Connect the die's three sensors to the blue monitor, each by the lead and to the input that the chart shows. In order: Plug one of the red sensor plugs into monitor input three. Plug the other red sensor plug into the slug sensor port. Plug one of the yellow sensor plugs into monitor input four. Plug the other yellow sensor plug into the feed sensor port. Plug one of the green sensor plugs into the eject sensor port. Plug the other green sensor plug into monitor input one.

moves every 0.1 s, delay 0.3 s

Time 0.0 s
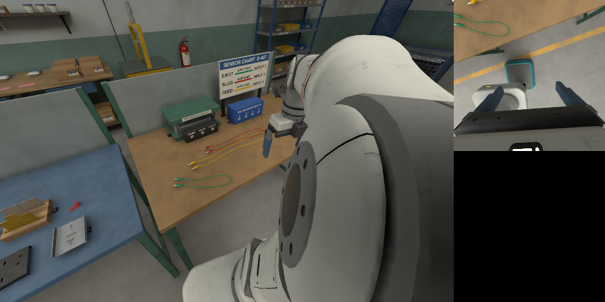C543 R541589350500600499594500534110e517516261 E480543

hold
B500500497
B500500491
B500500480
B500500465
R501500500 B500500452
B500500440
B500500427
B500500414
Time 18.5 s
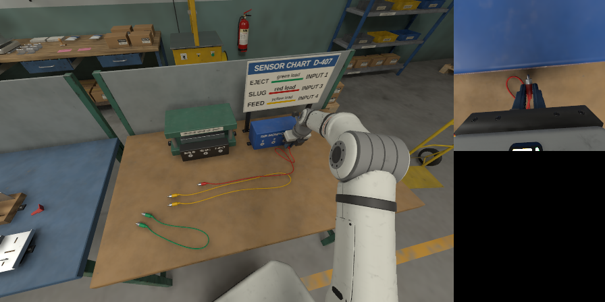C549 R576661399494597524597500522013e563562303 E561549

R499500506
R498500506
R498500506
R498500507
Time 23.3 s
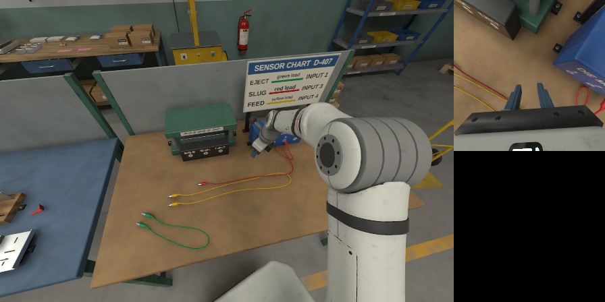C549 R525650375481597515561500579033e541541288 E561549

R448500473500481500500
R448499473500480500500
R448500473500480501500
R448502474499480501500
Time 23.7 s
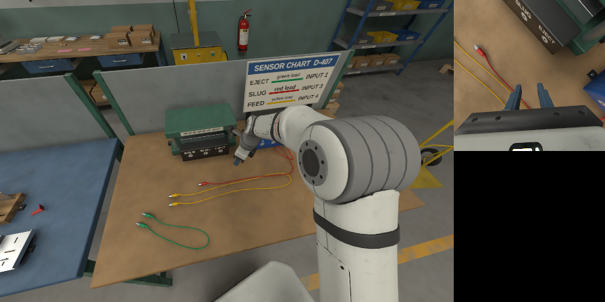C549 R504650365477597510537500593033e532538284 E561549

R450509475499481501500
R454516476500481500500
R467523482500480500500
R481524489500481501500
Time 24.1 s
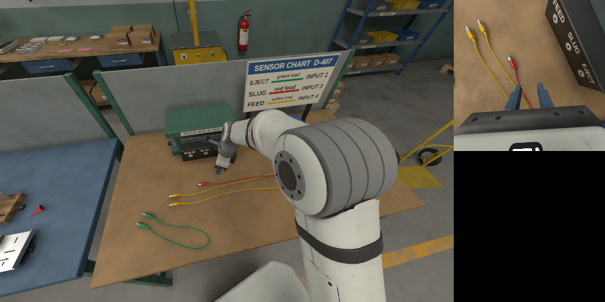C549 R483651354475597502510500600033e522539282 E561549

R493518496500487501500
R498508499
hold
hold
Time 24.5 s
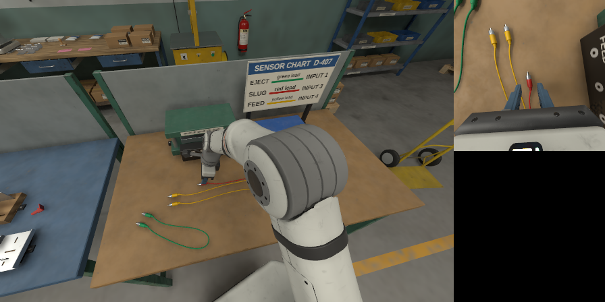C549 R472660347474597496483500599033e516544285 E561549

hold
R500500500
R500501500500500500493
R500504501
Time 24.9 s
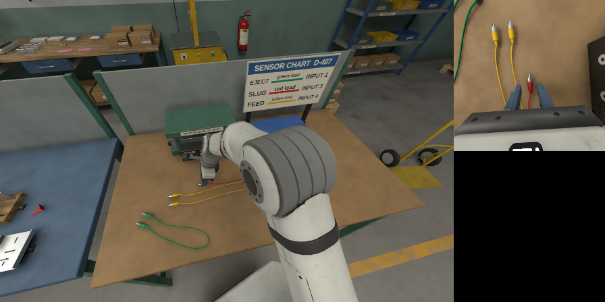C549 R471661347474597495481500598033e516544285 E561549

R501509501500499500500
R501514501
R501517501500499500500
R500515501
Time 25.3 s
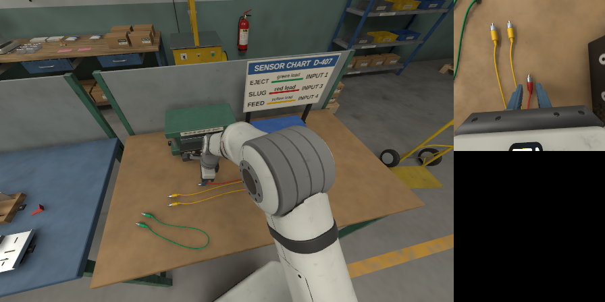C549 R471662348474597495481500598026e516545286 E561549

R500511501
hold
R500502500
R500501500500500500475
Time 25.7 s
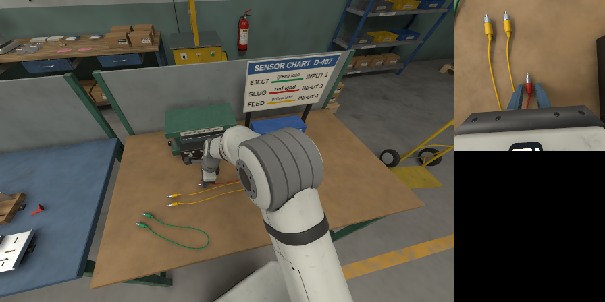C549 R472668348474597495480500598026e515548289 E561549

hold
hold
hold
hold
hold
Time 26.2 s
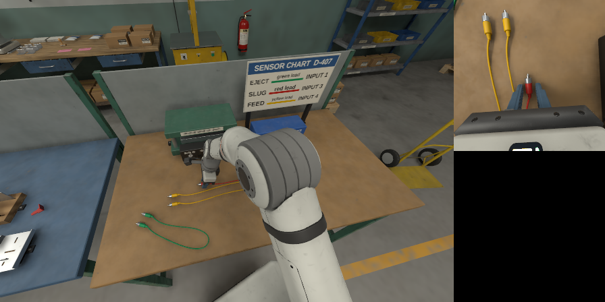C549 R472669348474597495480500598018e515548289 E561549

hold
hold
R500496500500503500500
R500491501500507500500
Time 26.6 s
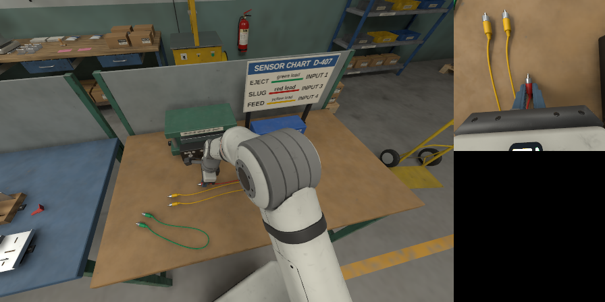C549 R472668348474597495480500598012e515548289 E561549

R499487502500513500500
R500487504500517500500
R500488506500519499500
R501489508500520499500
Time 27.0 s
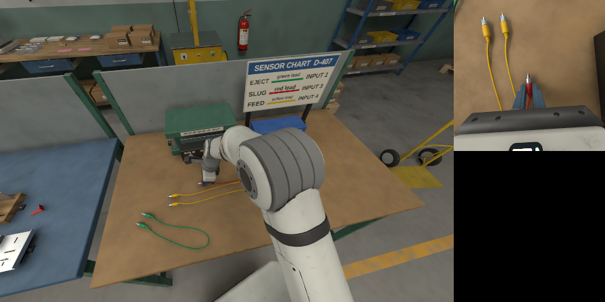C549 R471666348474597497489500599012e515546287 E561549

R501491510500520500500
R501492511500520500500
R501494512500519500500
R501495513500519500500
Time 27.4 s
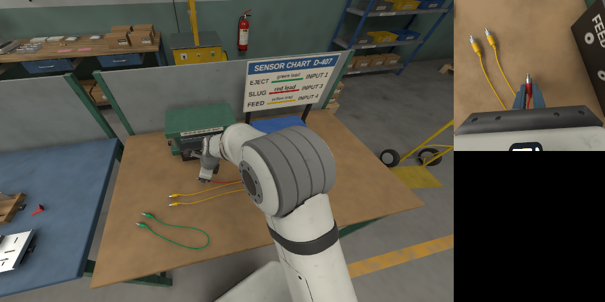C549 R472661351475597504517500599012e516544285 E561549

R501497513500519500500
R502498513500520500500
R502499513500520500500
R502498514500520500500
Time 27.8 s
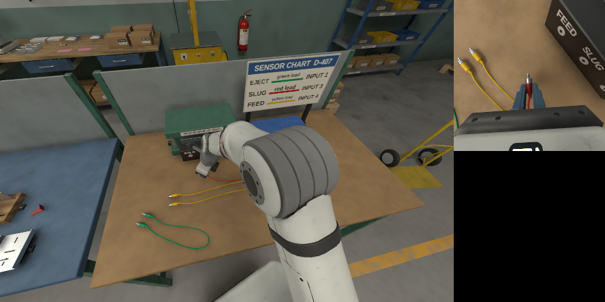C549 R472659356477597511543500591012e516544285 E561549

R501499513500519500500
R501499513500519500500
R502500513500520500500
R502499513499520500500
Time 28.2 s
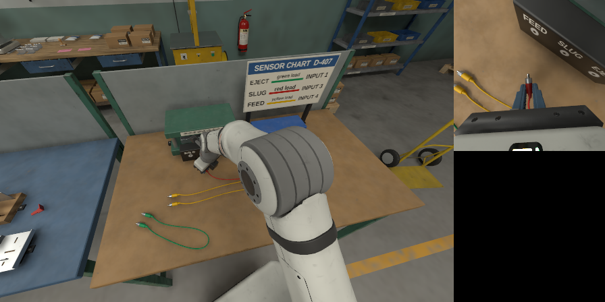C549 R473659362481597516566500575012e515545285 E561549

R502500512499520500500
R501499513500519500500
R502501513500519500500
R501501513500519500500
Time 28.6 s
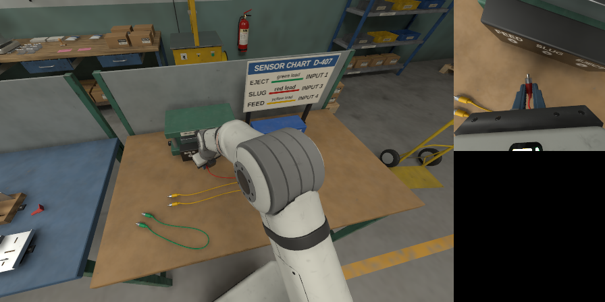C549 R473659367486597520584501554012e514547287 E561549

R501503512500519500500
R499504510500516499500
R499504507500510500500
R499502504500504500500
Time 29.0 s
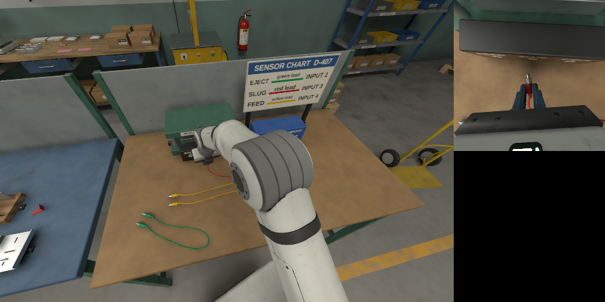C549 R474659372492597523595500530012e512550289 E561549

hold
R500500501
hold
hold
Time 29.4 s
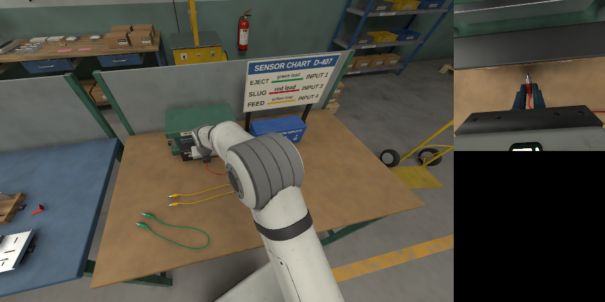C549 R473660374495597524598500522012e511552290 E561549

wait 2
R500499501
R500499503
R500500504
R500500504
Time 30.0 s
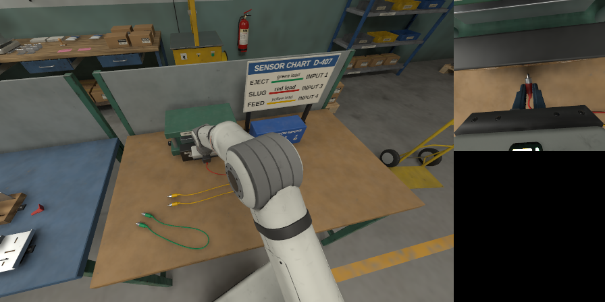C549 R473661375495597524598500522012e511552291 E561549

R500500505
R499499505
R499500506
R498500506
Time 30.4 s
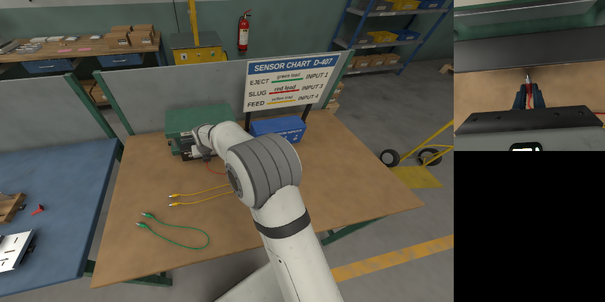C549 R473661376495597524598500522012e511554292 E561549

R499500506
R499500506
R498500506
R498500507
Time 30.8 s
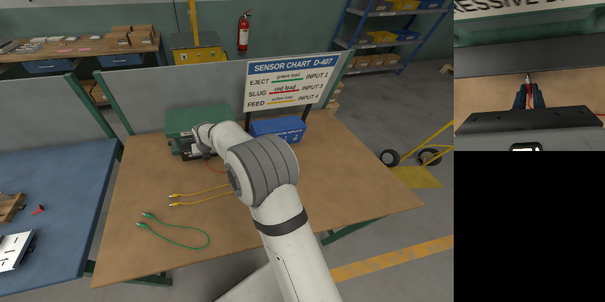C549 R473661378495597524598500522012e511555293 E561549

R498500508
R497500510
R497500511
R497500512
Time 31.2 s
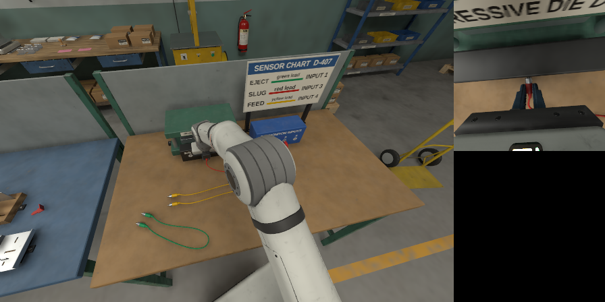C549 R473661380495597523598500522012e510557294 E561549

R500501501500500500500
R500501501501500500500
hold
hold
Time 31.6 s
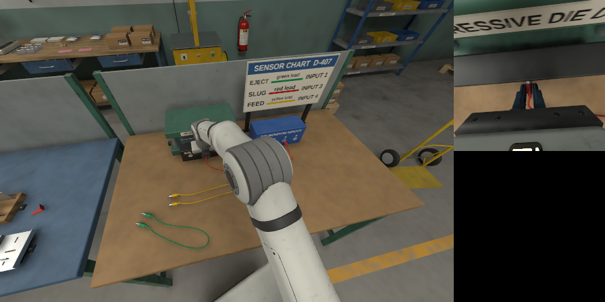C549 R472661382495597522598500522012e510559296 E561549

hold
hold
R500500499501499501500
R500500498
hold
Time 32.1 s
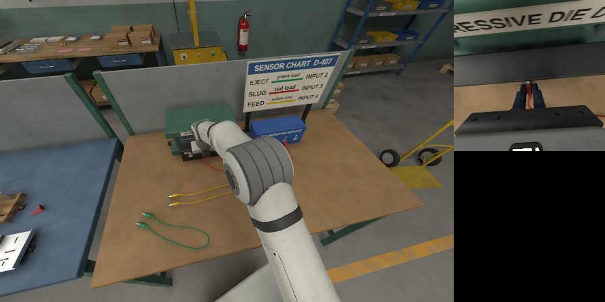C549 R472660381495597523598500522012e510558295 E561549

hold
R500499500500500500500
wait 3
R500500500500500500510
R500500500500500500507
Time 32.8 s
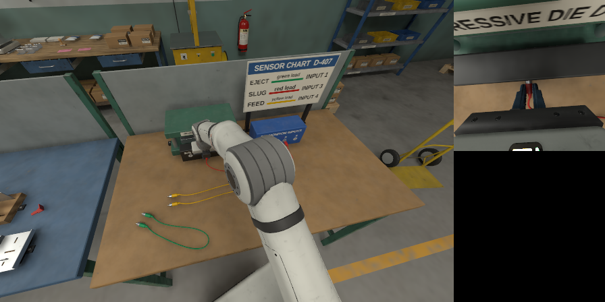C549 R472661381494597524597500522012e511557294 E561549

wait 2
R500499499500500500513
R500493496
R500485493500498500500
R497480487500492500500
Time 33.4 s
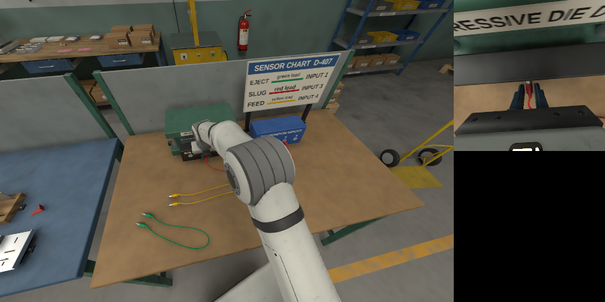C549 R472661381494597524597500522019e511557294 E561549

R493480483500485500500
R488484479500481500500
R485489477500480500500
R483494475500480500500
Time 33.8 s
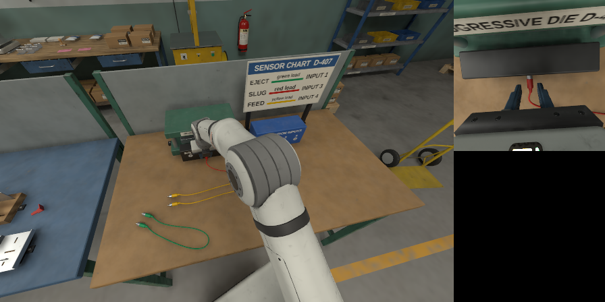C549 R472655377493597523596500529032e512551290 E561549

R482496475500480500500
R481498474500480500500
R481499474500480500500
R482500475500480500500
